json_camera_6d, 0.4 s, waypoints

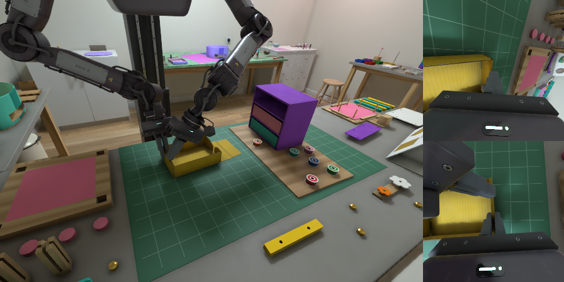R -161 45 666, 20 97 14, -87 24 -44, 6. L -130 46 616, -53 82 20, -68 -28 -68, 0. Base. Camera 455, 5 -83 -56
{"right": {"position": [-0.161, 0.045, 0.666], "rotation": [0.458, 0.030, -0.888, -0.866, 0.242, -0.438], "gripper": 0.006}, "left": {"position": [-0.130, 0.046, 0.616], "rotation": [0.500, 0.501, -0.706, -0.681, -0.276, -0.678], "gripper": 0.000}, "base": [0.000, 0.000, 0.000]}

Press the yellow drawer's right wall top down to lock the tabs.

{"right": {"position": [-0.162, 0.051, 0.669], "rotation": [0.459, 0.030, -0.888, -0.865, 0.243, -0.439], "gripper": 0.007}, "left": {"position": [-0.129, 0.059, 0.626], "rotation": [0.500, 0.502, -0.706, -0.682, -0.276, -0.678], "gripper": 0.000}, "base": [0.000, 0.000, 0.000]}
